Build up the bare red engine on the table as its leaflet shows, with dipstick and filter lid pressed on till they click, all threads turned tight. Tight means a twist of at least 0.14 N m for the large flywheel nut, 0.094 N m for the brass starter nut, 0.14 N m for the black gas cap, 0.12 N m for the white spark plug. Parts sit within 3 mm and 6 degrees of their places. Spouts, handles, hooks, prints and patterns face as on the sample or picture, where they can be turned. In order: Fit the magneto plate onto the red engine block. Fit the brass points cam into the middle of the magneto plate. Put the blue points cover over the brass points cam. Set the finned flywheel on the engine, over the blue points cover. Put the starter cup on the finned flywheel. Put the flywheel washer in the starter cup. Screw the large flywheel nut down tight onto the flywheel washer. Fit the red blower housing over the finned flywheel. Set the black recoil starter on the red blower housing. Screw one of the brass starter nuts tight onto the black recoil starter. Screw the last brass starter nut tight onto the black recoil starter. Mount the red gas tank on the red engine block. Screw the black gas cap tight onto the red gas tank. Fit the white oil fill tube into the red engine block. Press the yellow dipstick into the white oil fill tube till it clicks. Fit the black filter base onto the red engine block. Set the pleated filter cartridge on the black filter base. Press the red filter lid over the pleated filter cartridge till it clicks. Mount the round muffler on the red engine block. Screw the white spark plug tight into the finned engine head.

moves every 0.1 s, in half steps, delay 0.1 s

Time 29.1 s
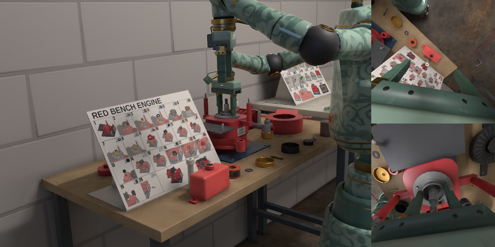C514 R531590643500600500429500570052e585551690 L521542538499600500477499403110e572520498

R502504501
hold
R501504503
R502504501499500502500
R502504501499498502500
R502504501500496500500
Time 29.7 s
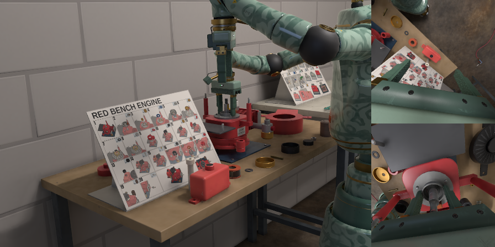C514 R531591643500600500429500570052e585551689 L521542538499600500477499403110e572520498

R500502500500496500500
hold
R500504500
R502506501
hold
R501506498
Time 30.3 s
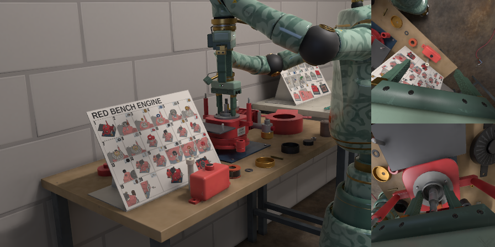C514 R531591643500600500427500569052e585551689 L521542538499600500477499403110e572520498

R500506500
hold
R501504503
hold
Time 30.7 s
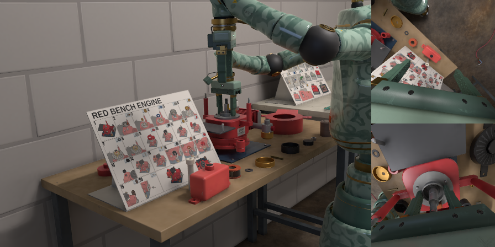C514 R531591643500600500427500569052e585551689 L521542538499600500477499403110e572520498

R502504501
R504504500
hold
R503504499
R501504498
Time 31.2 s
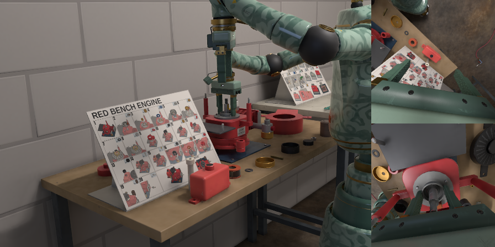C514 R531591643500600500427500569052e585551690 L521542538499600500477499403110e572520498

R501504496
hold
R499504497
R497504497
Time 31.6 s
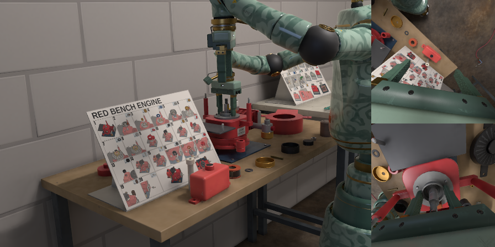C514 R531591643500600500427500569052e585551689 L521542538499600500477499403110e572520498

hold
R497504501
hold
R499504502
R499504504
R500504504
R502504505
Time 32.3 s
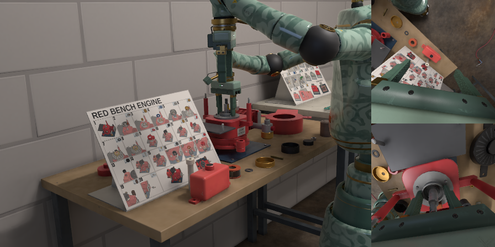C514 R531591643500600500427500569052e585551689 L521542538499600500477499403110e572520498

R504504506
R505504504
hold
R507504503
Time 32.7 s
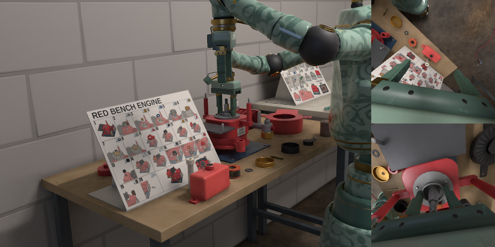C514 R531591643500600500427500569052e585551690 L521542537499600500477500403110e572520498

hold
R508506501
R506506500
R503504499
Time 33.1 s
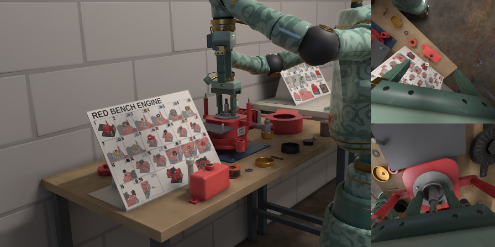C514 R531591643499600500427500569052e585551690 L521542538499600500477499403110e572520498

R499506497
R496506499501498498500
R496504499
hold
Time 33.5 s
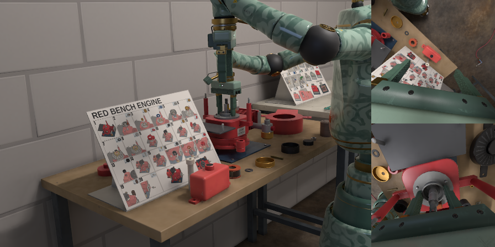C514 R531591643500600500427500568052e585551689 L521542538499600500476499403110e572520498

hold
R500504500
hold
R499504497
R498504495
R495504496
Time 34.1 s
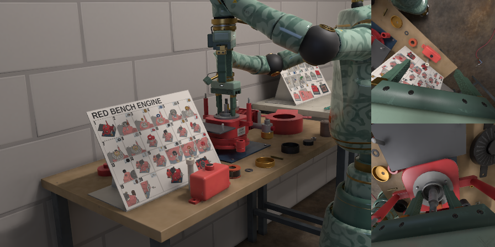C514 R531591643500600500427500568052e585551689 L521542538499600500477499403110e572520498

R493504495
R494504493
R498500499500500500500
hold
